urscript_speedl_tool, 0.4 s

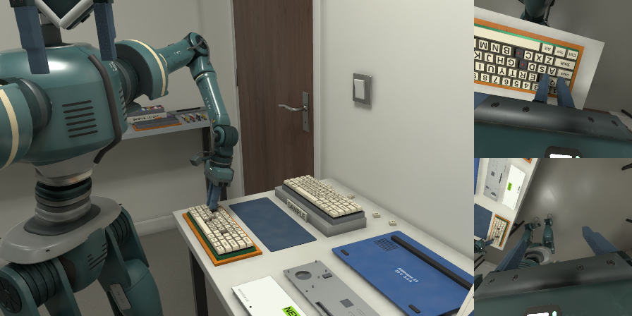R -205 48 574, 0 100 0, -41 0 -91, 110. L -110 554 1230, -26 96 -10, -36 0 93, 17. Base. Camera 599, -2 32 95, 100 6 0

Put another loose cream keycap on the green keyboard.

speedl(in_tool([0.000, 0.000, 0.000, 0.00, 0.00, 0.00]), a=5) # right
rq_move(0) # right
speedl(in_tool([0.000, 0.000, 0.000, 0.00, 0.00, 0.00]), a=5) # left
rq_move(193) # left
set_base([0.000, 0.000, 0.000])
